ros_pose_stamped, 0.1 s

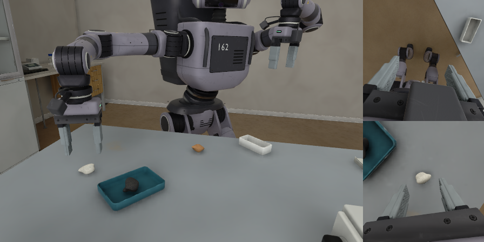R 335 -677 69, 0 0 -100, -42 -91 0, 61. L 404 -3 252, 0 0 -100, 0 -100 0, 94. Camera 888 -777 332, -77 54 -34, 57 82 3
right_pose: {position: {x: 0.3351, y: -0.6773, z: 0.0694}, orientation: {x: -0.977, y: 0.213, z: 0.000, w: 0.002}}
right_gripper: {position: 0.0606}
left_pose: {position: {x: 0.4036, y: -0.0032, z: 0.2517}, orientation: {x: 1.000, y: 0.001, z: 0.000, w: 0.000}}
left_gripper: {position: 0.0940}

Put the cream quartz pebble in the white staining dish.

right_pose: {position: {x: 0.3331, y: -0.6770, z: 0.0404}, orientation: {x: -0.977, y: 0.212, z: 0.000, w: 0.002}}
left_pose: {position: {x: 0.4036, y: -0.0033, z: 0.2517}, orientation: {x: 1.000, y: 0.001, z: 0.000, w: 0.000}}
